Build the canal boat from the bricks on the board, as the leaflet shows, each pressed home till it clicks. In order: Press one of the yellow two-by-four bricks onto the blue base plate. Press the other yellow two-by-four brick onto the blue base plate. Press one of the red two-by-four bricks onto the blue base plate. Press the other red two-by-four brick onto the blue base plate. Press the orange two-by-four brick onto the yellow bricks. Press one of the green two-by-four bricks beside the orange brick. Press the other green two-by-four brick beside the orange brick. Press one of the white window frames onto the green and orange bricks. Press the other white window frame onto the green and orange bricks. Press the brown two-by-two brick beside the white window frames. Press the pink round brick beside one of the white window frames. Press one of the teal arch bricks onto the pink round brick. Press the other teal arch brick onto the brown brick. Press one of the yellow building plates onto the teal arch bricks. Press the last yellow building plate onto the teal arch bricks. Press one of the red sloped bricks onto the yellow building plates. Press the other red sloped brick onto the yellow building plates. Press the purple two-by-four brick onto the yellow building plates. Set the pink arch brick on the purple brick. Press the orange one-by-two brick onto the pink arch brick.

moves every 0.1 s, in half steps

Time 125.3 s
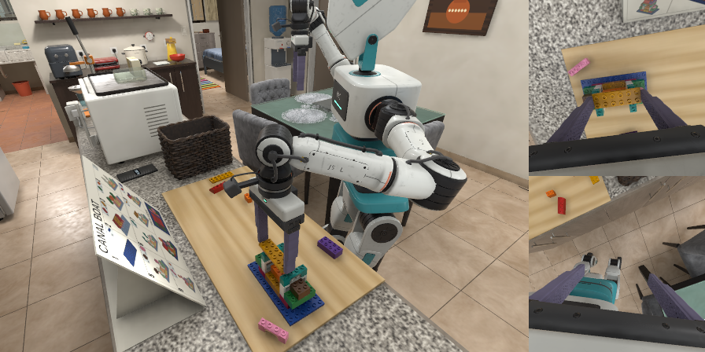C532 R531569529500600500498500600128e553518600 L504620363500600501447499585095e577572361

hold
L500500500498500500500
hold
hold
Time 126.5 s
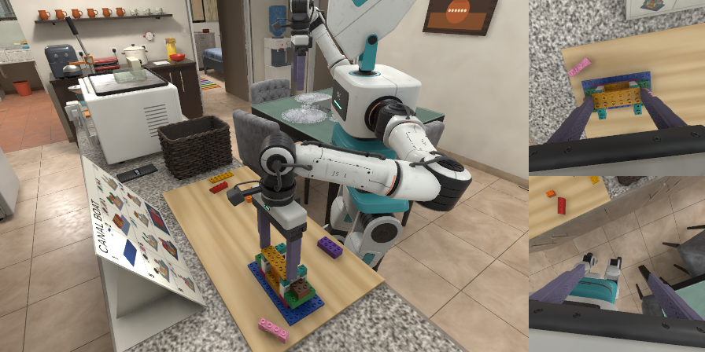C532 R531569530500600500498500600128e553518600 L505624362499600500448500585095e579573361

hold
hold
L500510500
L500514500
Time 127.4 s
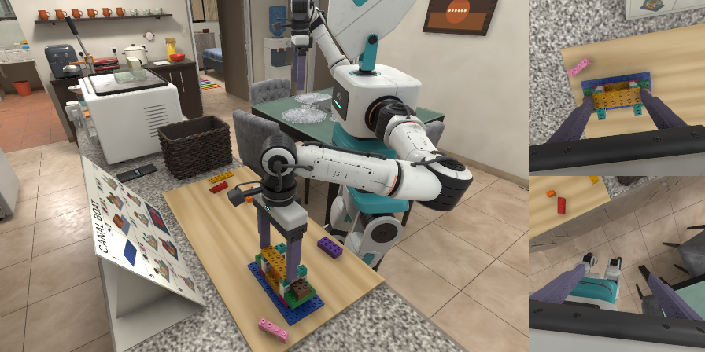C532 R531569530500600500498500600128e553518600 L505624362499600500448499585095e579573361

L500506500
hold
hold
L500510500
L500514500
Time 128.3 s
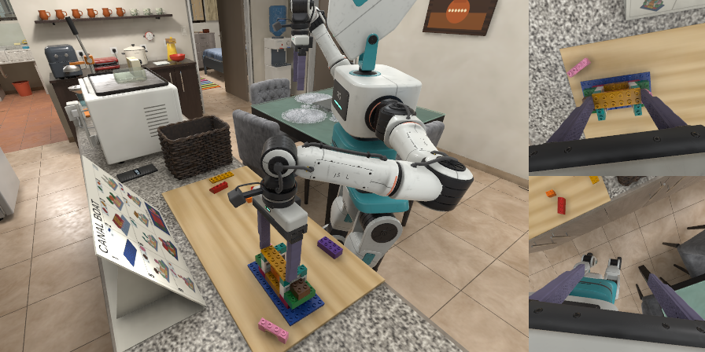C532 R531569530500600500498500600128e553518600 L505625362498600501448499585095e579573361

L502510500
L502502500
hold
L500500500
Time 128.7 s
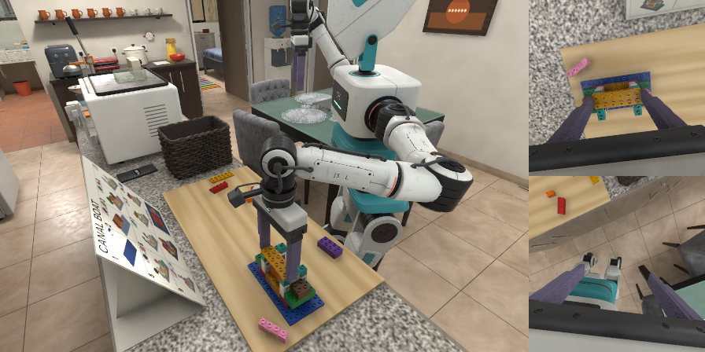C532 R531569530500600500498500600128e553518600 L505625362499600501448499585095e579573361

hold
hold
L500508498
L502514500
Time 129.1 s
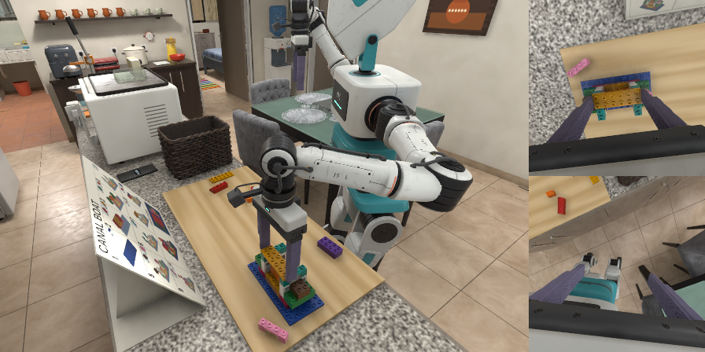C532 R531569530500600500498500600128e553518600 L505625362499600501448499585095e579573361

L502520500
L502524500
hold
L502522500
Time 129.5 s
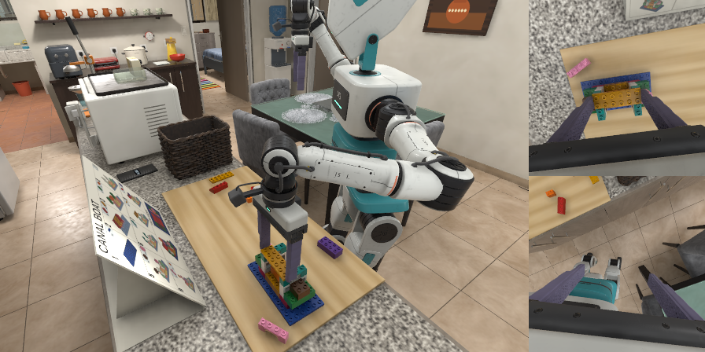C532 R531569530500600500498500600128e553518600 L505625362498600500448499585095e579573361

L502512500
L502504500
L502500500
hold
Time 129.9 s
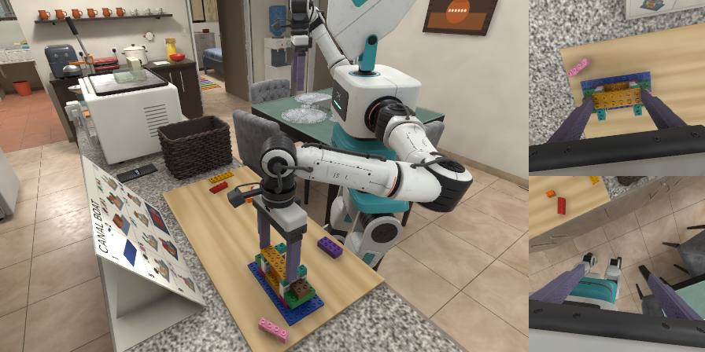C532 R531569530500600500498500600128e553518600 L505625362499600501448499585095e579573361

hold
hold
L500508498
L500514498
L500520500
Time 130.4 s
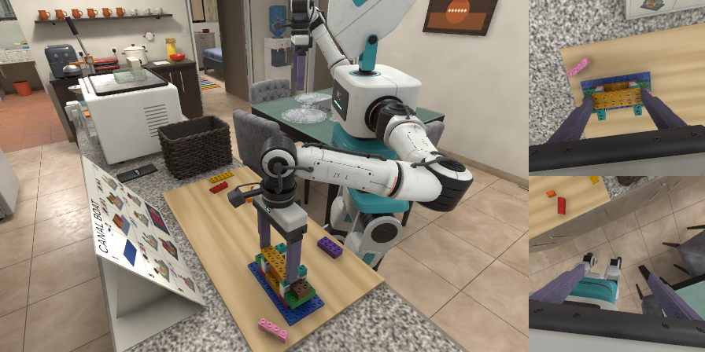C532 R531569530500600500498500600128e553518600 L505625362499600500448499585095e579573361

L500524500
hold
L500522500
L500512500
L502502500
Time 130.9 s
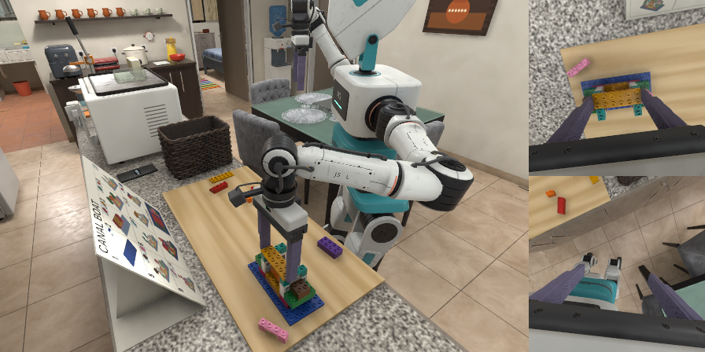C532 R531569530500600500498500600128e552518600 L505625362498600500448499585095e579573361

L500500500
hold
hold
hold
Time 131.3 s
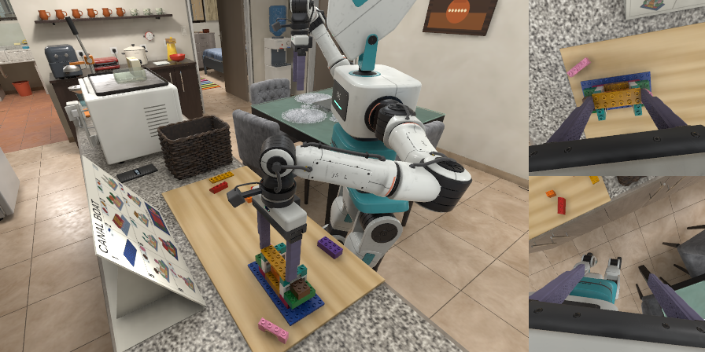C532 R531569530500600500498500600128e553518600 L505625362499600500448499585095e579573361

L500498498
L500496498
L500496500
hold
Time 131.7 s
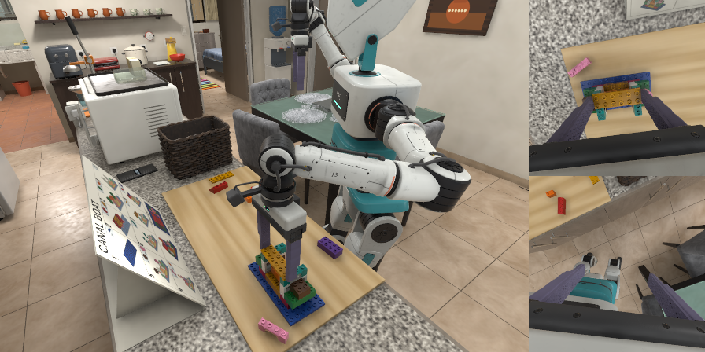C532 R531569529500600500498500600128e553518600 L505624362500600500448500585095e579573361

hold
hold
L500502500500500500511
L500504500
hold
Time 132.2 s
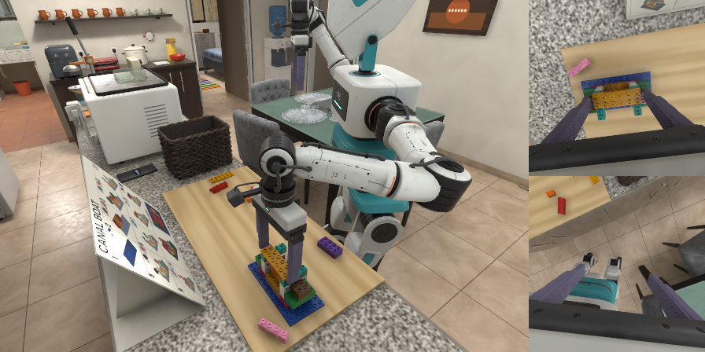C532 R531569530500600500498500600128e553518600 L505625362499600500448500585106e579573361

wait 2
L500502500
L500510500
L500518500
L500514500
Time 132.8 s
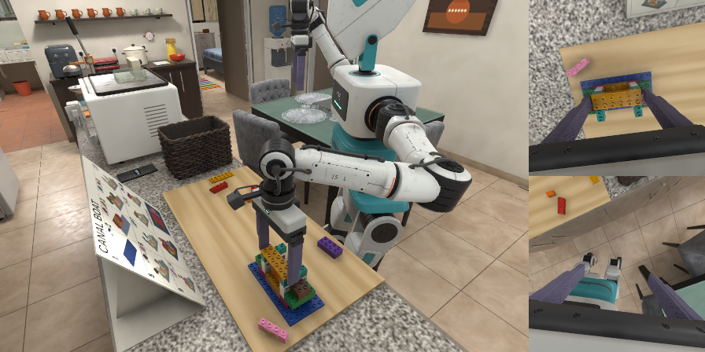C532 R531569530500600500498500600128e553518600 L505627362500600500448500585106e579573361

hold
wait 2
L500500500500500500487
hold
hold
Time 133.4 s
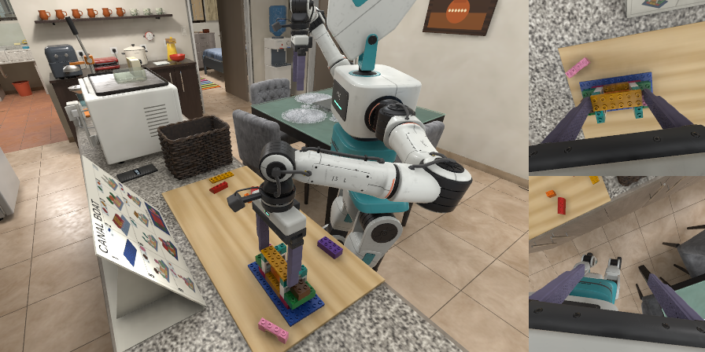C532 R531569530500600500498500600128e553518600 L505627362500600500448500585096e579573361

hold
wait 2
L500500500500500500512
hold
hold
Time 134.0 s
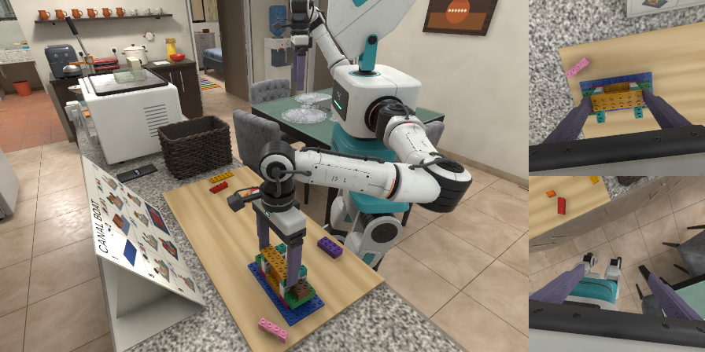C532 R531569530500600500498500600128e553518600 L505627362500600500448500585107e579573361

hold
L500492500
L500480500
L500472500
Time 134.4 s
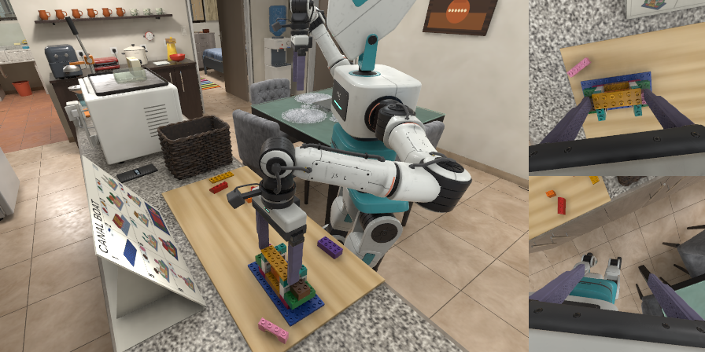C532 R531569530500600500498500600128e553518600 L505624362500600500448500585107e579573361

L500470500
L500476500
hold
L500498500
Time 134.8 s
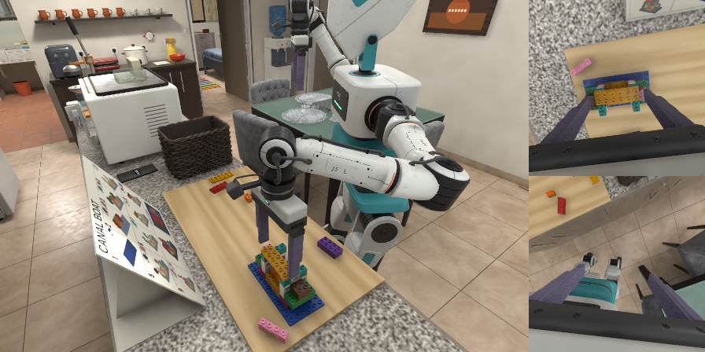C532 R531569530500600500498500600128e553518600 L505620362500600500448500585107e578573361

hold
hold
L495500507500500500460
L492500513500500500460
L487500522500500500460
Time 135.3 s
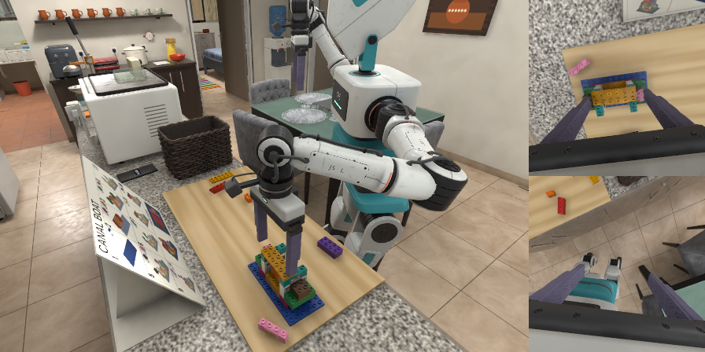C532 R531569530500600500498500600128e553518600 L504620364500600500448500585097e577572361

L482500529
L481500531500502500460
L482500527500500500460
L489502518502500500460
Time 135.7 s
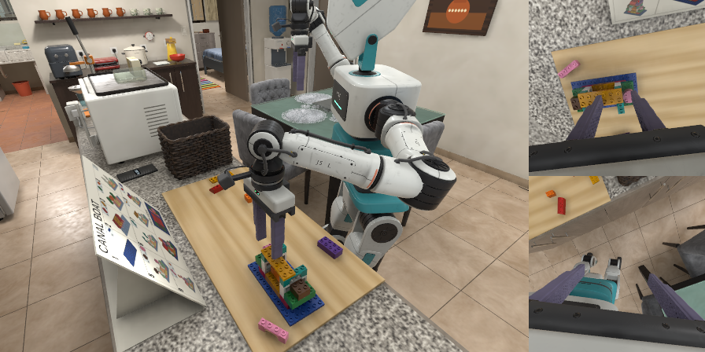C532 R531569530500600500498500600128e553518600 L500620370500600500448500586047e573572362

L497506507502500500460
L500508500500500500464
L502508498
L500510500
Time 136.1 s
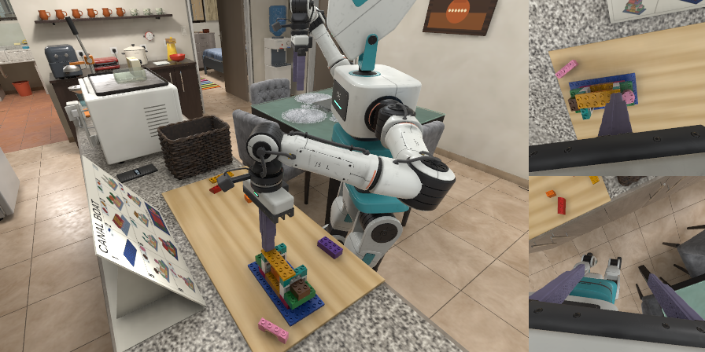C532 R531569530500600500498500600128e553518600 L500622370500600500448500585000e572573362

L500514500
L500514500
L500516500
hold
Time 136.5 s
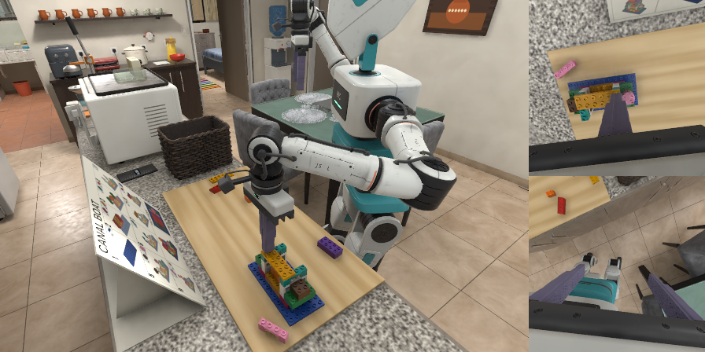C532 R531569530500600500498500600128e553518600 L500623370499600500448500585000e573573362

hold
L500508498
L500502498
hold
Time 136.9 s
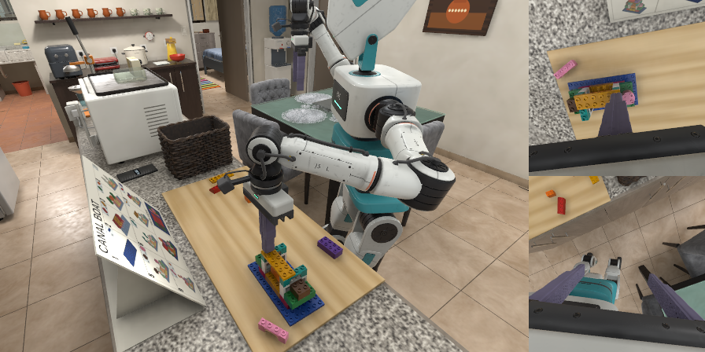C532 R531569530500600500498500600128e553518600 L500623370500600500448500586000e572573362

hold
hold
L493490519500508500540
L483482545500516500540
L469484578500528500540
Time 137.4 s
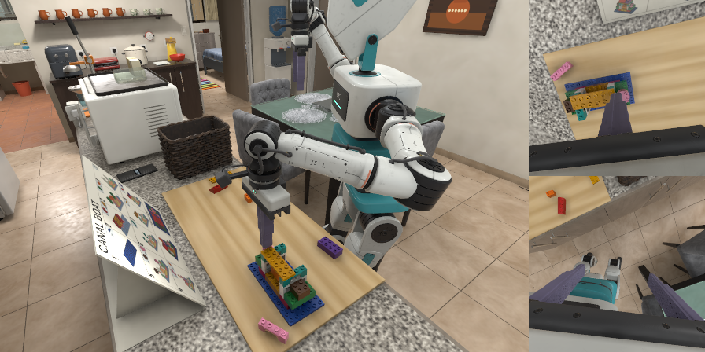C532 R531569529500600500498500600128e552518600 L498621375500600500453500588000e570573362

L461496599500536500540
L456504610500538500540
L456508610500538500540e430496531
L458508610500540500540e427496536
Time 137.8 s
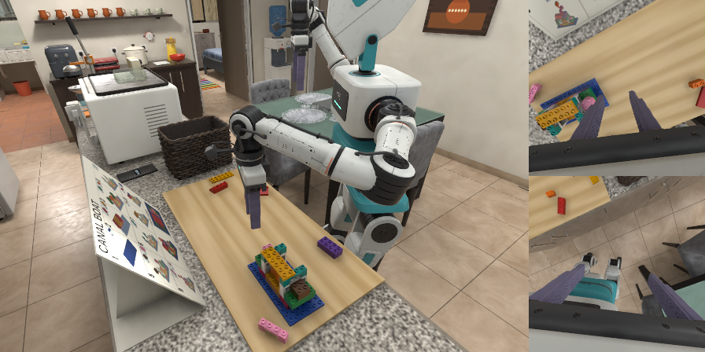C532 R531569530500600500498500600128e553518600 L490621395500600500476500597050e555573368

L458508610500540500540e426500542
L456512610502538500529e426502548
L456514610502538502500e427502554
L458514608500538502500e432498559
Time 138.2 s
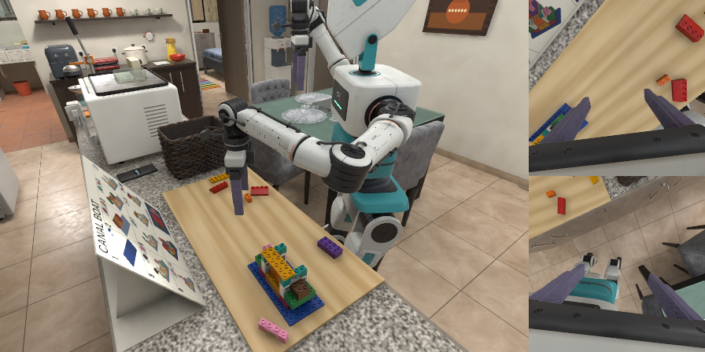C532 R531569529500600500498500600128e552518600 L480624422500600500510500600109e539573379

L458514608500540500500
L456512610502540500500
L458514610502538502500
L458518608500538502500
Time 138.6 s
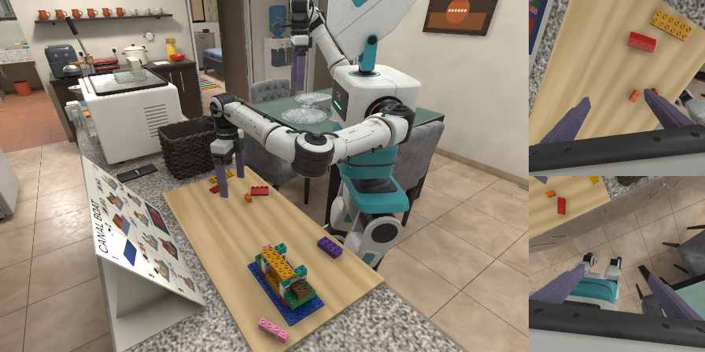C532 R531569530500600500498500600128e553518600 L471627446501600500539500592109e524573395

L458518608500538502500
L458520608500538502500
L456520608500538502500e463500603
L456524608500538502500e469498612
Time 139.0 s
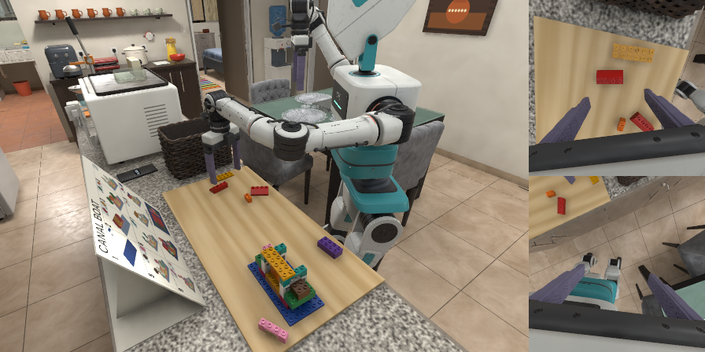C532 R531569529500600500498500600128e553518600 L462631470501600500564500577109e514574418

L459526601500538502500e479502615
L466528582500530502500e491504597
L476528556502520502500
L486518528502510502500
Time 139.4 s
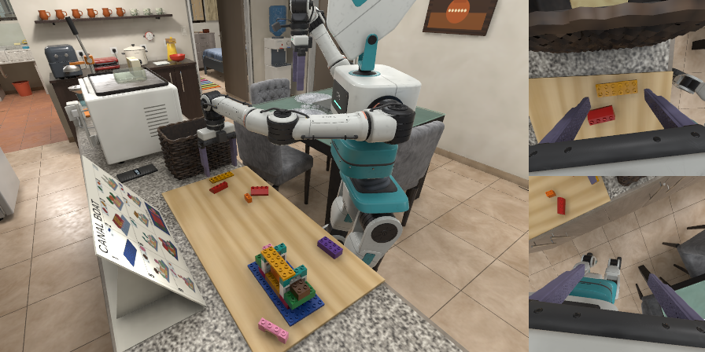C532 R531569530500600500498500600128e553518600 L455637488501600500580500561109e511575440

hold
L498500500500500502500
hold
L500504500
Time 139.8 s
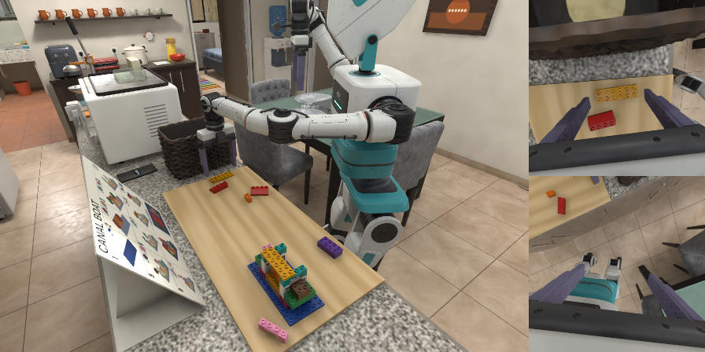C532 R531569529500600500498500600128e553518600 L454638489500600500581500559109e512575441

L500524500
L498546500
L498542498
L500524500
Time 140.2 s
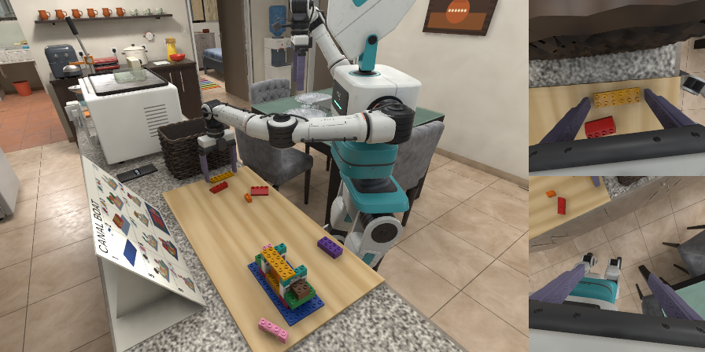C532 R531569530500600500498500600128e553518600 L454645489500600500580500559109e512579441

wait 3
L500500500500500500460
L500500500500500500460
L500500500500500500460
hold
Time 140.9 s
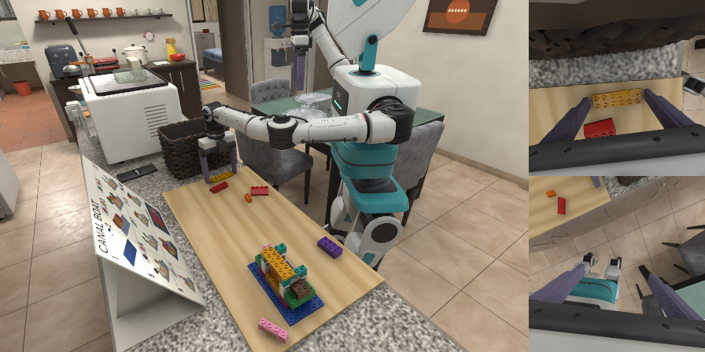C532 R531569530500600500498500600128e553518600 L454646489500600500580500559109e512579441

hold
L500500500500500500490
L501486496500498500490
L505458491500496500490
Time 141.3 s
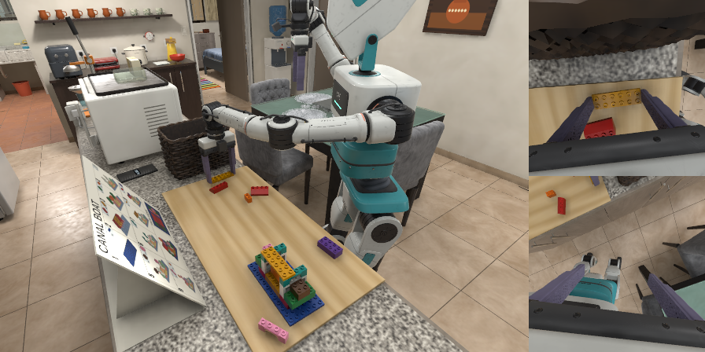C532 R531569530500600500498500600128e553518600 L454645489500600500580500560095e512579440

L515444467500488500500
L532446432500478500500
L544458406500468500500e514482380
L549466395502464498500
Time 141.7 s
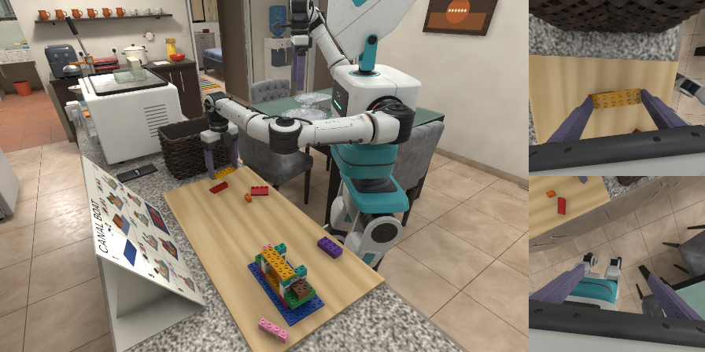C532 R531569530500600500498500600128e553518600 L460634476498600500570501572095e513575422

L553474395501464496500
L553476395499464496500
L551480395500464498500
L551482395500464498500
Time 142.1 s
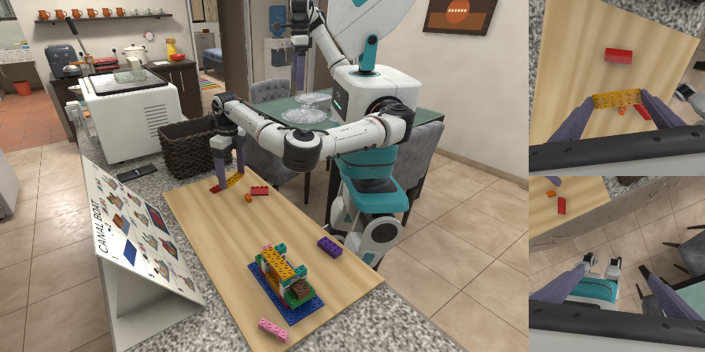C532 R531569530500600500498500600128e553518600 L471629453499600500548500588095e522574399

L552484393500464498500e564492413
L552484393500462498500
L550484393500462498500
L551486395500464498500
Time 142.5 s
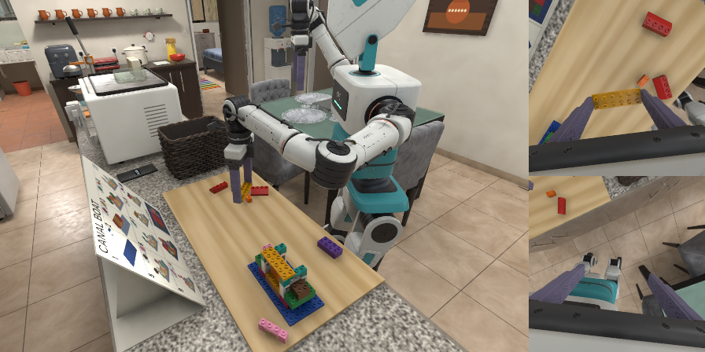C532 R531569530500600500498500600128e552518600 L482625430499600500522500598095e537573380

L551488395500464498500
L551488395500464498500
L551488395500464498500
L551488395500464498500
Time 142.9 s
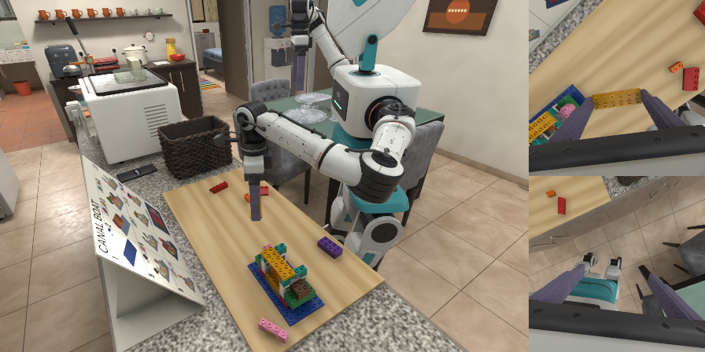C532 R531569530500600500498500600128e552518600 L493622407499600501494499600095e555573368

L551490395498464498500
L550492393498464498500
L550492393500462500500
L551494395500462500500
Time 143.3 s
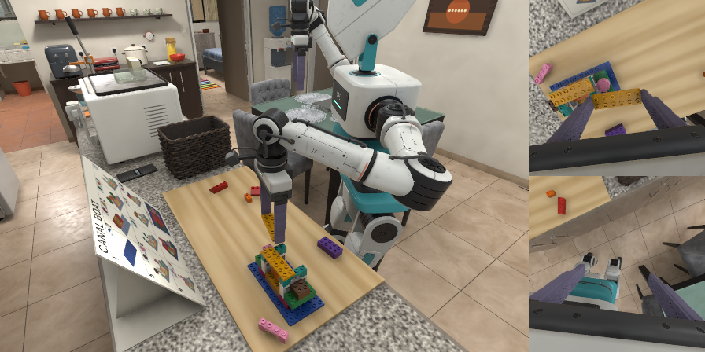C532 R531569530500600500498500600128e552518600 L503620386500600500470500595095e573573362

L546496406498468498500
L535500426498474498500
L523504452498484500500
L509504478500494500500
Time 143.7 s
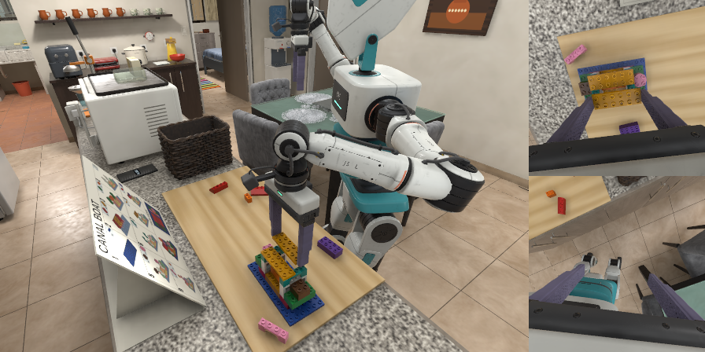C532 R531569530500600500498500600128e553518600 L512620367500600500449500586095e584573360

L501500496
hold
hold
hold
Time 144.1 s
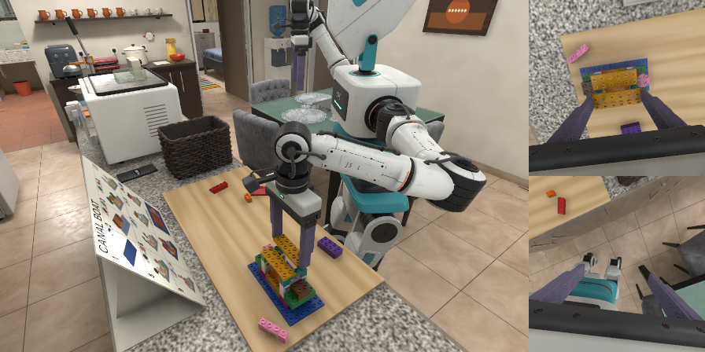C532 R531569530500600500498500600128e552518600 L512620366500600500448500586095e584573360

L500508500
L498514498
L500516498
L500514498
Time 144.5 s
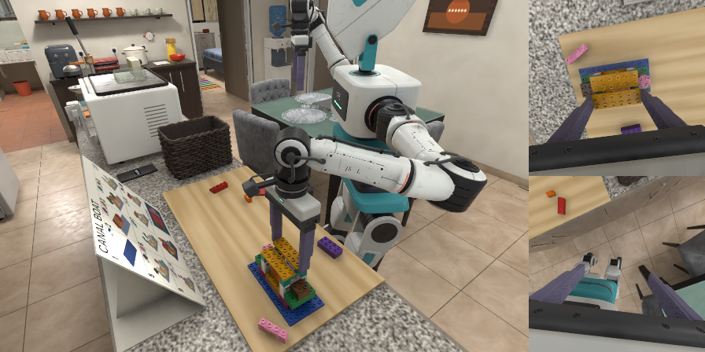C532 R531569530500600500498500600128e553518600 L512623366500600500448500586095e585573360

L498512498
L498508498
L498506500
L500506500
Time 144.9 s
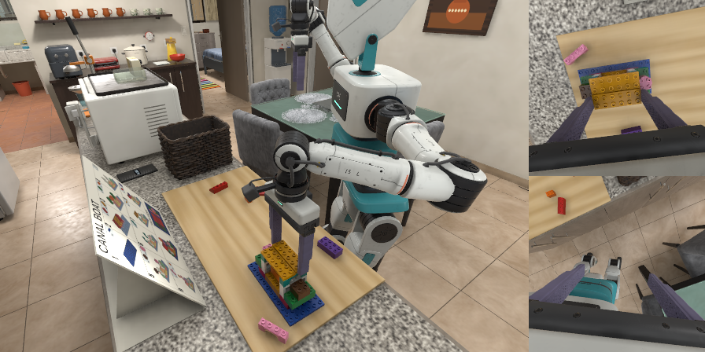C532 R531569530500600500498500600128e553518600 L512625366500600500448500586095e585573360

hold
L500502500
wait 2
L500508500
L500514500
L500518500
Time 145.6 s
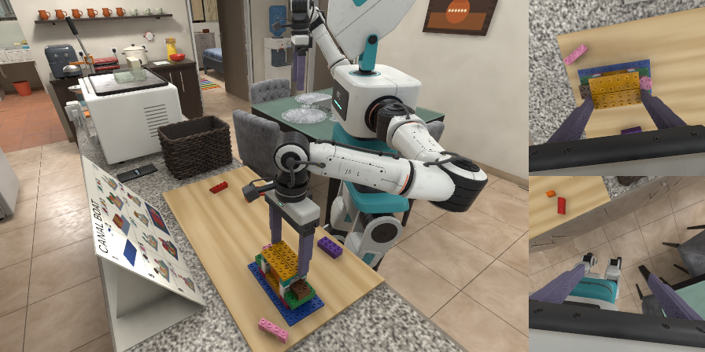C532 R531569530500600500498500600128e552518600 L512625366499600500448500586095e585573360

L500520500
hold
L500514500
L500508500
L500502500
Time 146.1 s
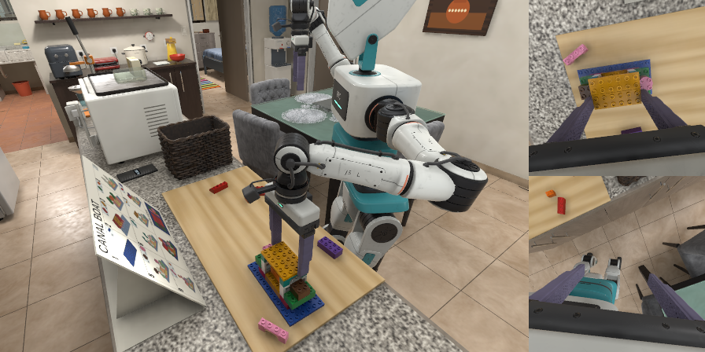C532 R531569530500600500498500600128e552518600 L512626366500600500448500586095e585573360

L500500500500500500500
hold
hold
L500500500500500500512
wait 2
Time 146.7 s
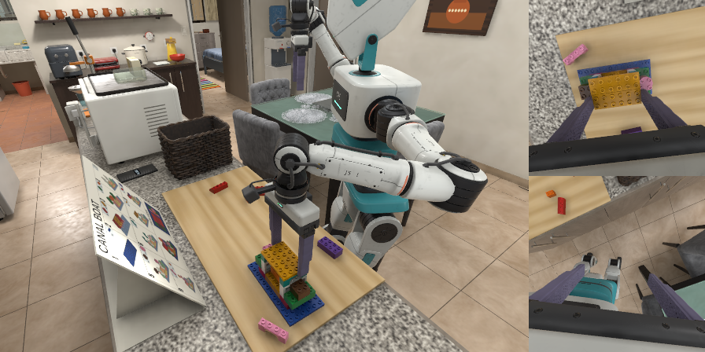C532 R531569530500600500498500600128e553518600 L512626366500600500448500586095e585573360

hold
hold
hold
L497488505
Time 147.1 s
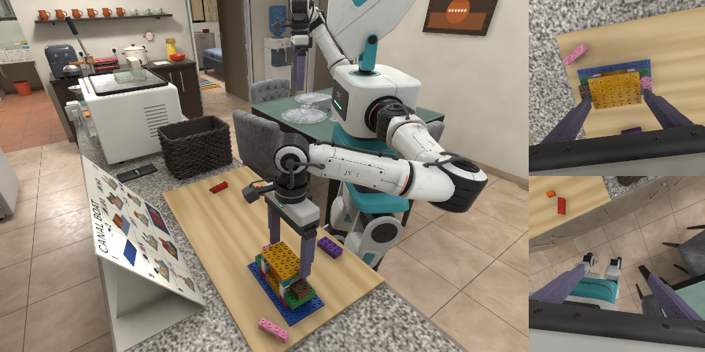C532 R531569530500600500498500600128e553518600 L512625366500600500448500586107e585573360

L494466511500504500500
L481462535500514500500
L460480569500526500500
Re500500498 L448498593500534500500e431496511
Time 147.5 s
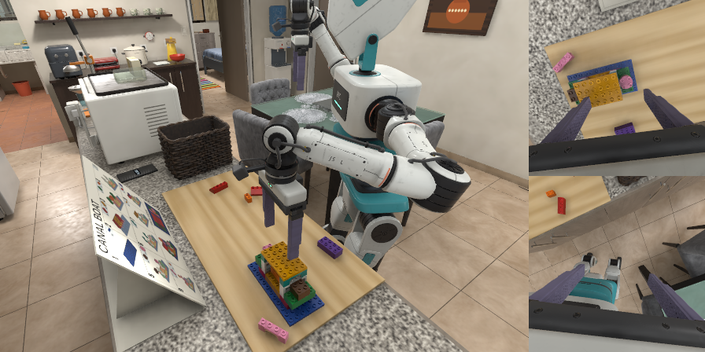C532 R531569529500600500498500600128e553518600 L506620377500600500461500592107e578573361

L443506600500536500500
L444506598500536500500
L447510599500536500500
L445512600500538500500
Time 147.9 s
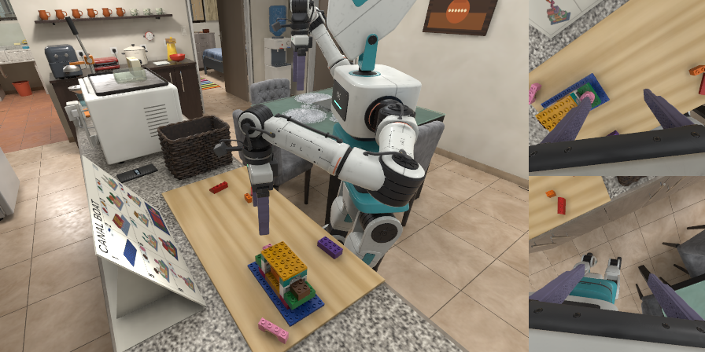C532 R531569529500600500498500600128e553518600 L494621399500600499488501599107e561573365

L442514598502538500500
L444514598502536500500e420498547
L445514600500536502500
L445514600500536502500
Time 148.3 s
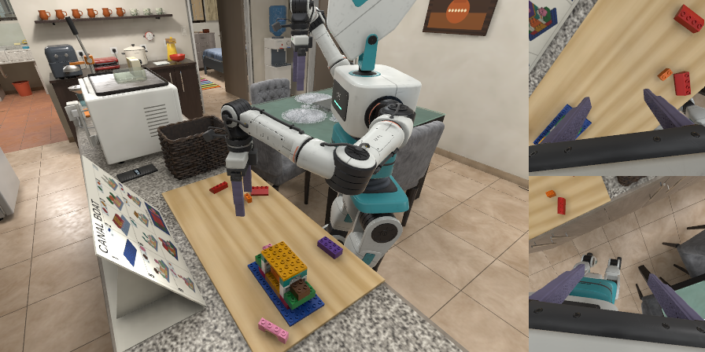C532 R531569530500600500498500600128e553518600 L481624421500600499516500599107e542573376

L446516597500536502500
L444518596500536502500
L444518598502536502500
L446520597502536500500e438500580
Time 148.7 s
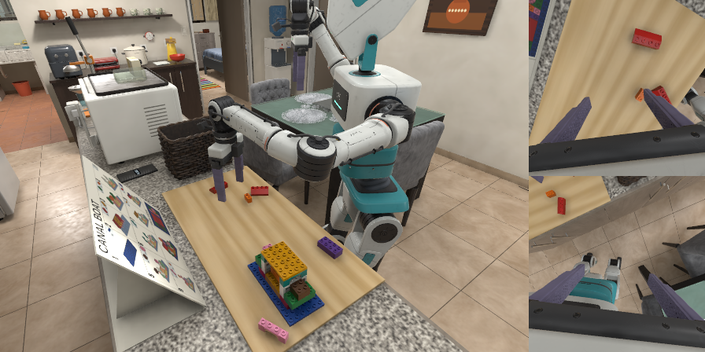C532 R531569530500600500498500600128e553518600 L469628442501600500542500591107e527574392

L446522597500536500500e445498587
L444524596500536502500e452502592
L444526596501534504500e456502598
L452530584500530502500
